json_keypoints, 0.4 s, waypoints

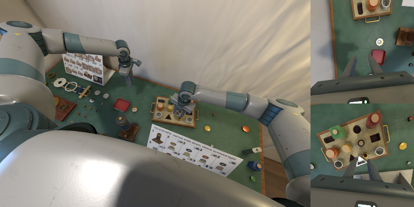R 467 -11 114, 0 0 -100, -30 -95 1, 39. L 557 360 177, 0 0 -100, -99 -17 0, 45. Base. Camera 119 24 812, 46 17 -87, 34 -94 0
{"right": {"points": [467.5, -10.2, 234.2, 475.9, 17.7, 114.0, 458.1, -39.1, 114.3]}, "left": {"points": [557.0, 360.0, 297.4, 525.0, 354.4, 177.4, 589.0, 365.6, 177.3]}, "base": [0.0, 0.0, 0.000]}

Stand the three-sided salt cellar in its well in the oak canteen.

{"right": {"points": [456.2, 36.9, 197.0, 464.8, 60.8, 77.1, 447.5, 14.4, 76.8]}, "left": {"points": [557.0, 359.9, 297.3, 525.0, 354.4, 177.3, 589.0, 365.6, 177.3]}, "base": [0.0, 0.1, 0.000]}
